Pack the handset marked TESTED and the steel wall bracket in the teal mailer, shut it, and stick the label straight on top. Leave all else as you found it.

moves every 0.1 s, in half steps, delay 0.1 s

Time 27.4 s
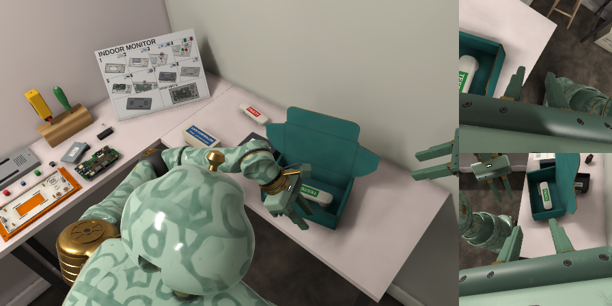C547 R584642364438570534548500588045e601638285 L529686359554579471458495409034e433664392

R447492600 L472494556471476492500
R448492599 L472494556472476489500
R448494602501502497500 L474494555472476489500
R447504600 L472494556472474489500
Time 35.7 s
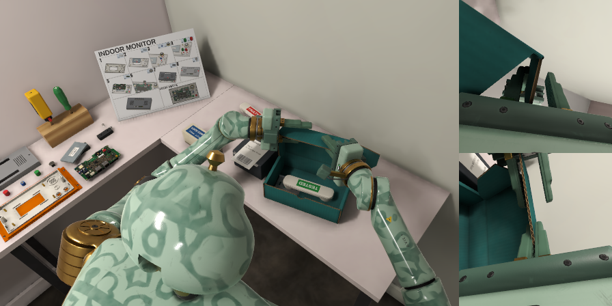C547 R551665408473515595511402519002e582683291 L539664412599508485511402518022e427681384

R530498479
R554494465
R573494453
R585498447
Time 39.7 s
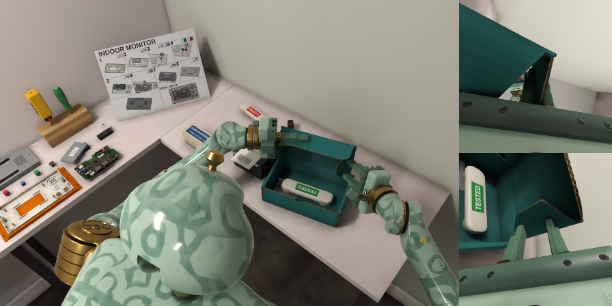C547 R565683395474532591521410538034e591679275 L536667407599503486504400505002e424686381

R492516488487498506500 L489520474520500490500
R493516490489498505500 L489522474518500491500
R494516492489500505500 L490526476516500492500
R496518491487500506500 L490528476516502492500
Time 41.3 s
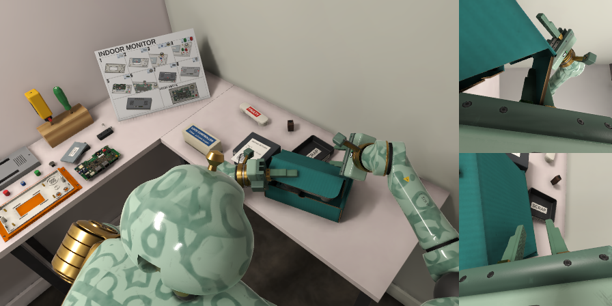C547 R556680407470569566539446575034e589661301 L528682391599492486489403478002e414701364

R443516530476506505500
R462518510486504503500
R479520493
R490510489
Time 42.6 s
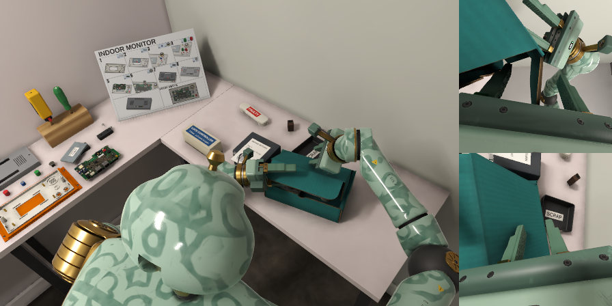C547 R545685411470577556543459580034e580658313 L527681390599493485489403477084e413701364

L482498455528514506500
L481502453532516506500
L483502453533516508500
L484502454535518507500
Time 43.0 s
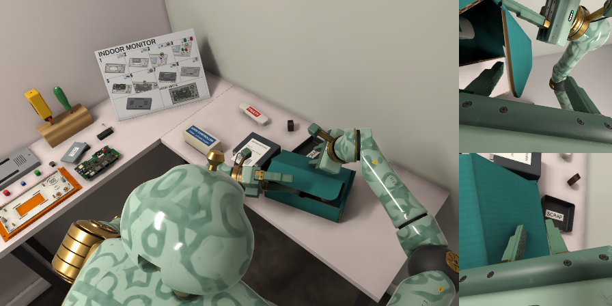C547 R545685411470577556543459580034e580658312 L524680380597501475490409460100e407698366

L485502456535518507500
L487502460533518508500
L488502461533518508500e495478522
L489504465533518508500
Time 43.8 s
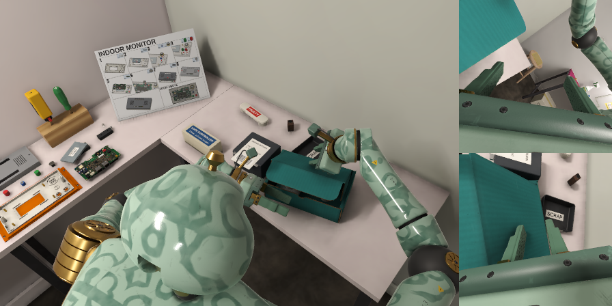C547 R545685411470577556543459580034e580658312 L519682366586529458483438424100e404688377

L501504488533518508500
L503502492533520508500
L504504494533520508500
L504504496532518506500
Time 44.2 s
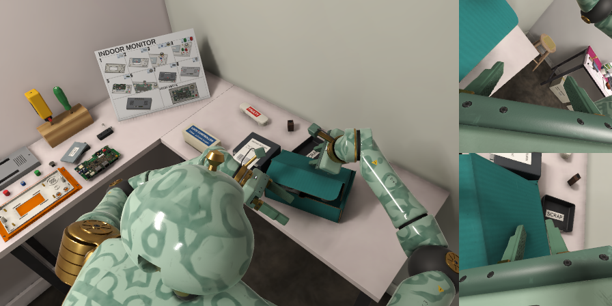C547 R545685411470577556543459580034e580658312 L520683364578544455475457413100e408681383

L505504497532518506500
L504502500533518508500
L504502500533520508500
L504502500533518508500
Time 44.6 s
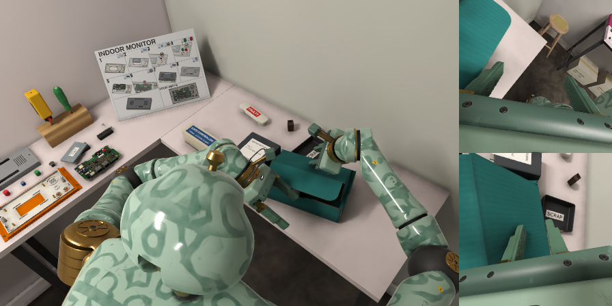C547 R545685411470577556543459580034e580658312 L521684364569559458464477410100e413674388

L505504502530516507500
L505502502525514506500
L503500501517510503500
hold
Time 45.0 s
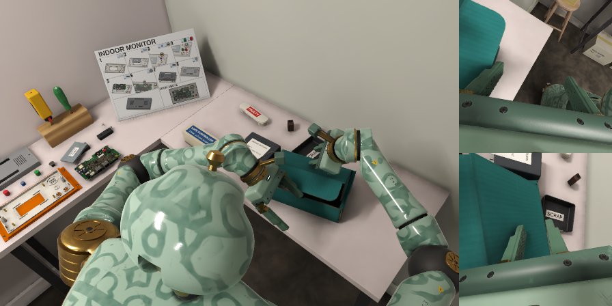C547 R545685411470577556543459580034e580658312 L522685364561570463454493411100e419667392

hold
hold
L504514504
L509528513
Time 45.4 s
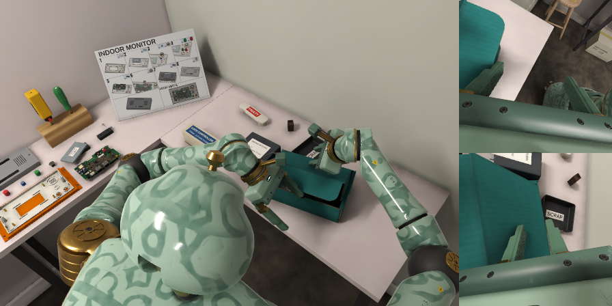C547 R545685411470577556543459580034e580658312 L522685364561570464453495412100e420666392

L512534519502500499500
L515536526
R499502498498500501500 L518534531505498497500
L519530538509498496500
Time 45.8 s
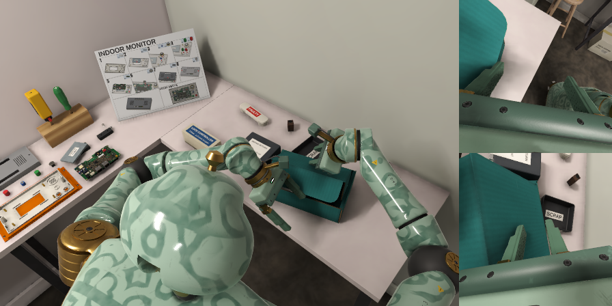C547 R545685411470577556543458580034e580658312 L524693368561571464453495412100e421668391

L519520539513500494500
L519510538513500494500
L517502534513498494500
L514500529514498493500
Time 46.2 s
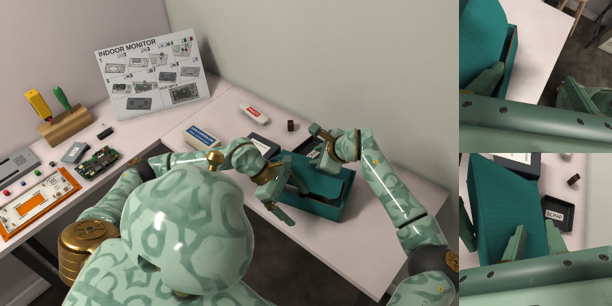C547 R545685411470577556543459580034e580658312 L528697375563571469453503412100e422669391

R495510494 L509504518521498488500
R493516490 L504508509528500484500
R491524487 L499512503532500484500
R491528487e499524489 L497514499530500485500
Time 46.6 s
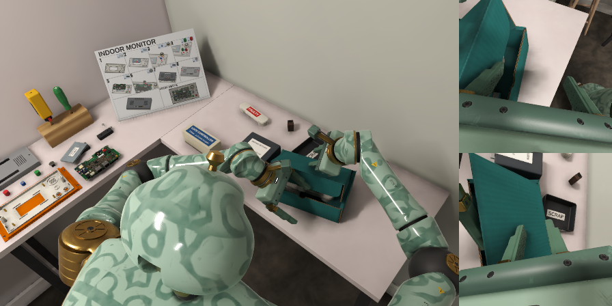C547 R545687410470577556544459580033e581659312 L530699378569569480454520414100e421670390

R492532488498498501500 L496514493528500484500
R493534490 L494510487526500485500
R494536492 L489500478522500487500
R496534493 L483490470517500489500
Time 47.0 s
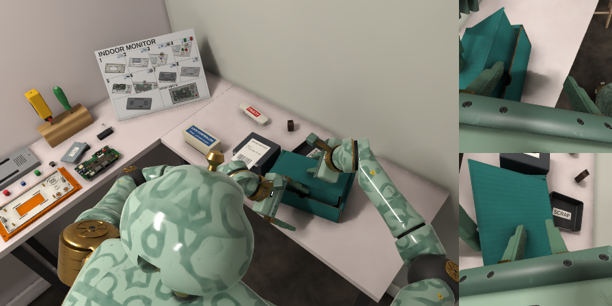C547 R544692408470577556543459580033e581663310 L528703376576565493457541419100e416674388

R498526496 L480478472
R499512498 L473472482504500498500
R500510500 L456470510508504494500
R500514500 L438474542514508488500
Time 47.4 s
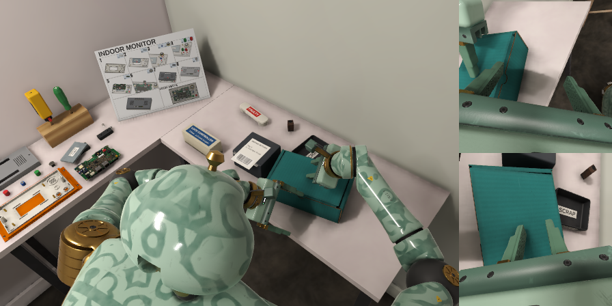C547 R543696407469577555543459581034e580665309 L523698371578562497459548422100e412675387

L430484566519512484500
L430496579522514482500
L432500587524512481500
L430500588525512483500
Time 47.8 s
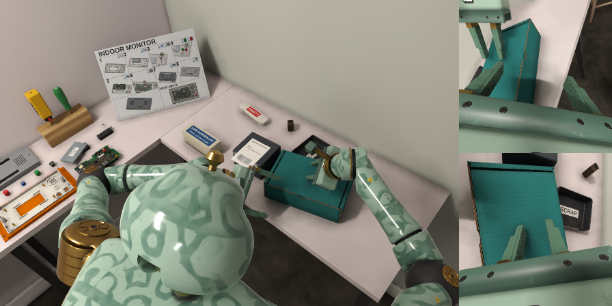C547 R543698407469578555543460581034e580666309 L508696386585553498459563435100e392668385

L432500587523512484500
L433500586523510484500
L434502584523510484500
L436502578522512485500
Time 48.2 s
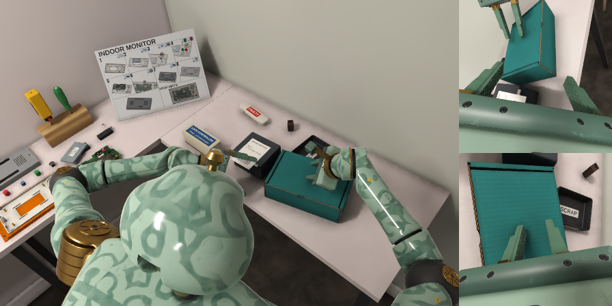C547 R543698407469578555543460581034e580666309 L492696406591541498463580452100e377662379

L448498561518510487500
L464498540513508489500
L483498520508504494500
hold
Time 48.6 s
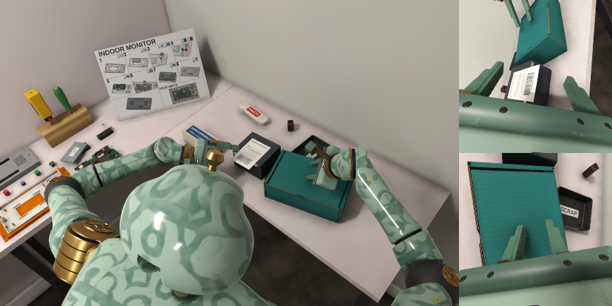C547 R543698407469578555543460581034e580666309 L484696416594534496467587462100e375666376

hold
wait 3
L502502499
hold
hold
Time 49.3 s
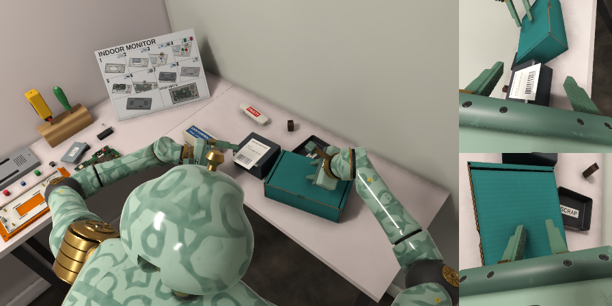C547 R543698407469578555543460581034e580666309 L484696416594534497467587462100e375666376

hold
R500502500 L509508505500500500460
R500504500 L518516509500500500460
R500508500 L522520514500500500460
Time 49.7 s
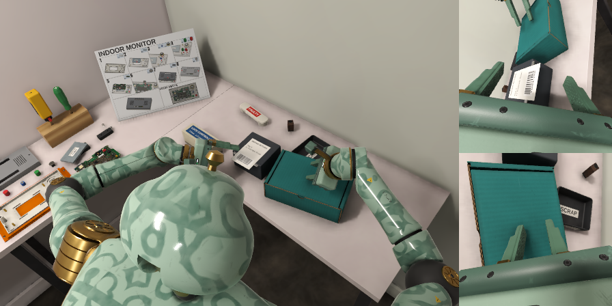C547 R543698407469578555543459581034e580666309 L485696416594534497467587462085e376667376

L523520515500500500470
R500506500 L521516516
L517512516501500502500
L510506511
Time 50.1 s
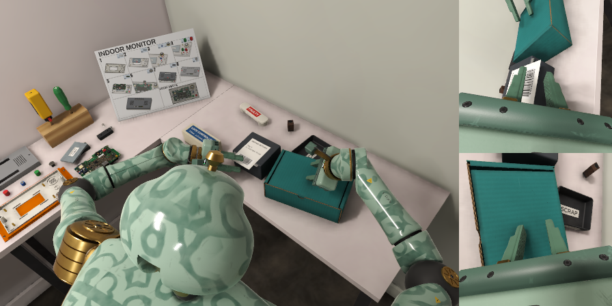C547 R543698407469577555543459581034e580666309 L490701420594534496468587462030e382671378

hold
hold
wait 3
L498500501
hold
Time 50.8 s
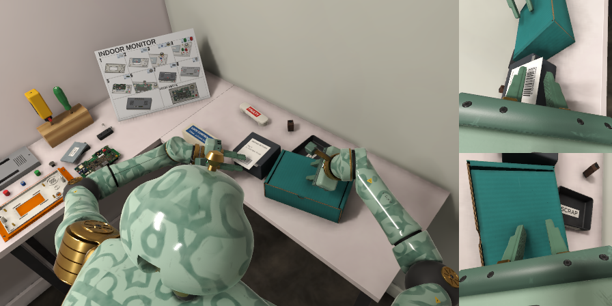C547 R543698407469577555543459581034e580666309 L491701421594534496467587463030e384671379

hold
hold
R500492500500500500479 L500498500500500500470
R502478499 L500496500
R513470500497502508500 L500494500
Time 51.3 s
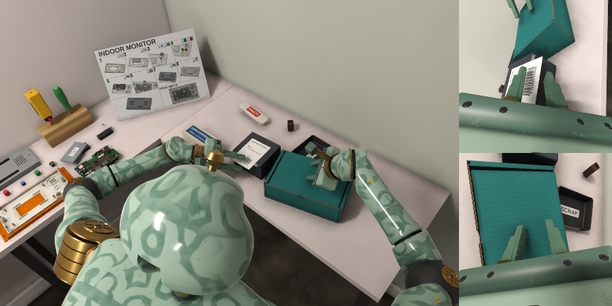C547 R543698407469578555543460581013e580665309 L491701421594534496467587463010e383671379

R524472499493504517500
R536486500487506524500 L499516498
R541494498485506528500 L499514498
R546498498484506530500 L500500500
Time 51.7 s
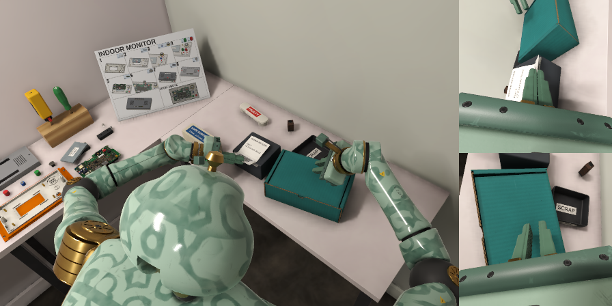C547 R548693407462576552549469581013e581664309 L491698422595532497469588464000e383671379

R544500498486506529500 L500484500
R541498498486506527500 L504464503
R538496495487504524500 L504446503498500501500
R529496495489504519500 L504440504
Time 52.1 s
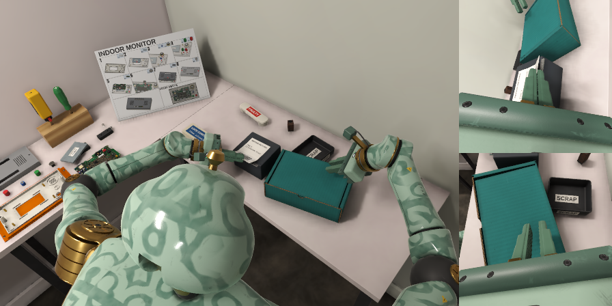C547 R557693406448572546557489581013e582662309 L491695422594534497467587463000e383668380

R519498497494502514500 L510438506
L526440498500498500500
L544446485499496498500
L565464465499492498500
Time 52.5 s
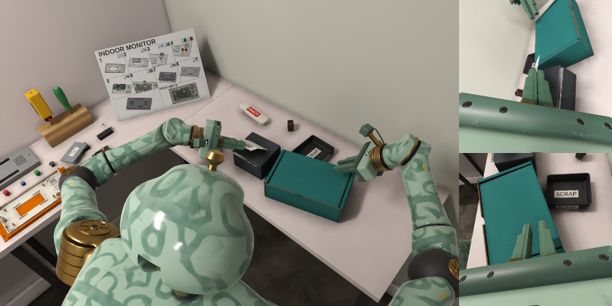C547 R561692406441568543559500581013e581661311 L495681423594535498467586462000e385662384

L579482452500490500500
L587492446500488500500
L588498443500488500500
L587504441499488498500
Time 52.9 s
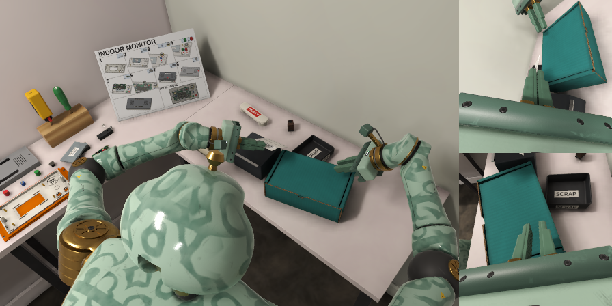C547 R561693406441568543559500581013e581661311 L510678415594535504470586460000e391660388

L585510442499488498500
L582516449500488500500
L575516454500488500500
L558514465500490500500
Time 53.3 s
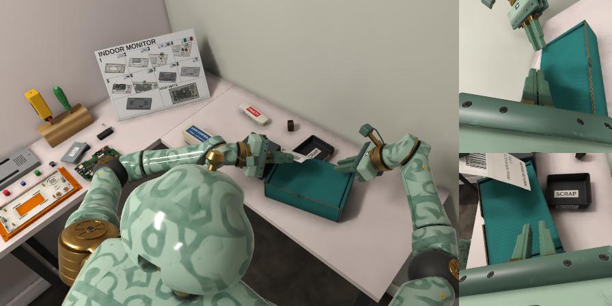C547 R561693406441568543559499581013e581661311 L528680403593534512474587457000e406667390

L538510477500492500500
L517504489
hold
hold
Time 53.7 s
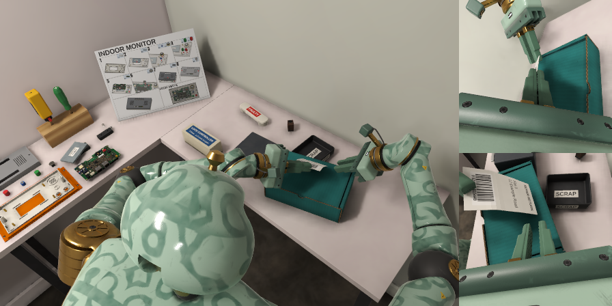C547 R561693406441568543559499581013e581661311 L537682398592534518476587456000e416674388

L499500498
hold
R502500499
hold
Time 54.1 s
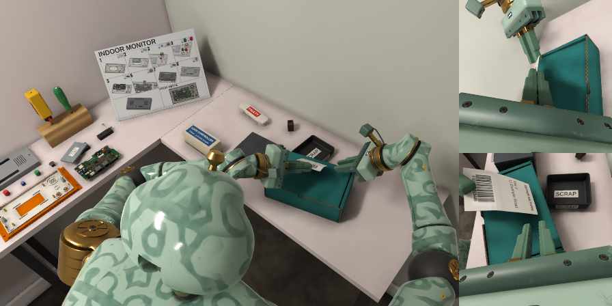C547 R561693406441568543559499581013e581661311 L537682398592534518476587456000e416675388

R500500500
hold
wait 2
L501510502
R497500499 L501522502
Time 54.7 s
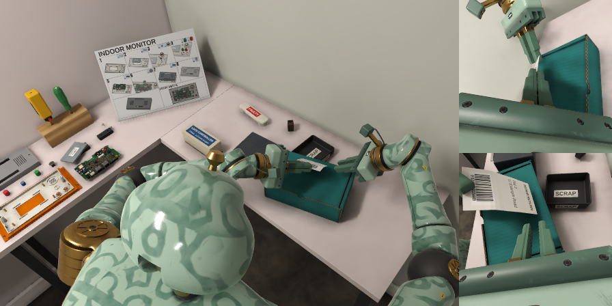C547 R562693406441568543559499581013e581661311 L537682398592534518476587456000e416675388

R486500507 L497530495500498500500
R470500515 L494532487
R452502524 L493536486
R442504531 L494536487
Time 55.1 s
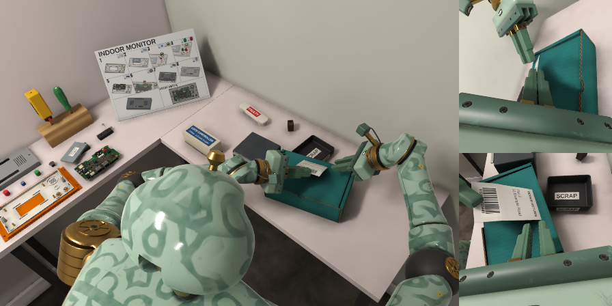C547 R559693407441568543559500581013e579661313 L537688397592534518477587456000e415678386

R439506535 L495534489
R442508531 L494530492
R461518519500500500500 L496518496
R482526509
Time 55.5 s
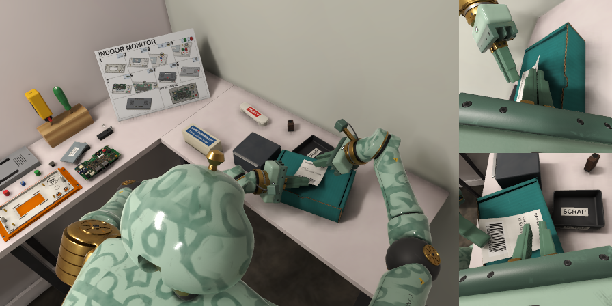C547 R546695414441568543559500581013e572661319 L536696395592534518477587456000e414683382

R496528502
R500524500
R499514498
hold
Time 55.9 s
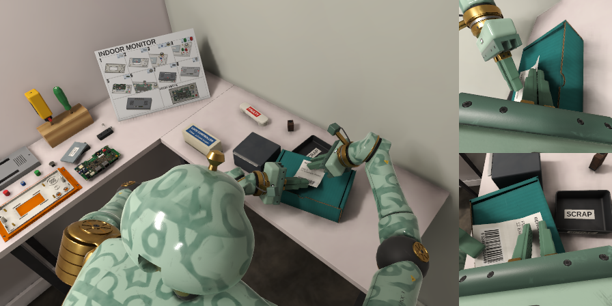C547 R544700416440568543559500581013e569662320 L536696395592534519477587456000e414683382

hold
hold
L500498500500500500524
L500496500
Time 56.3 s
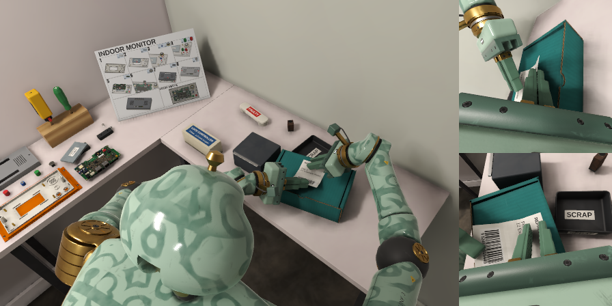C547 R544700416440567544559499581013e569663320 L536696395592534519477587456000e414683382

L499494498
L499494498
L494492487
L483488475
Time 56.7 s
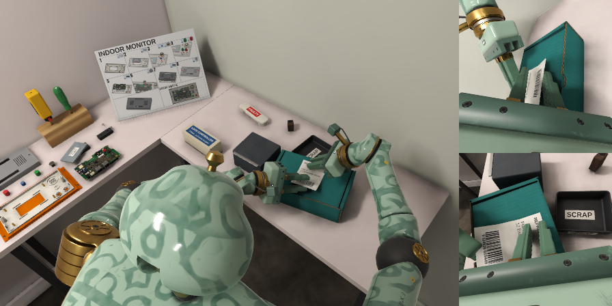C547 R544700416440567544559499581013e569663320 L536695394592534519477587456024e414683382

L468478476
R502508499 L451464486
R502496499 L433450509
R499482494 L422440527
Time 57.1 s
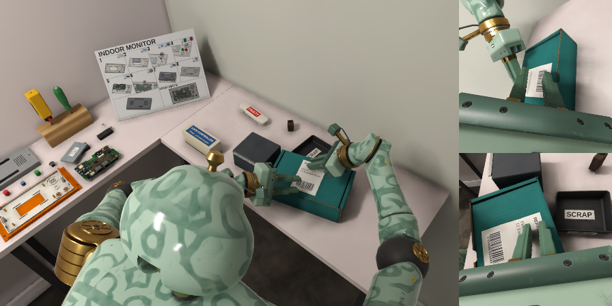C547 R544700416440568543559500581013e569663320 L527689390592534519477587456024e407682382

R481480467e527520469 L418436534
R468492440e541542447 L422438532499500498500
R475510450 L438450524
R490520480 L460466518
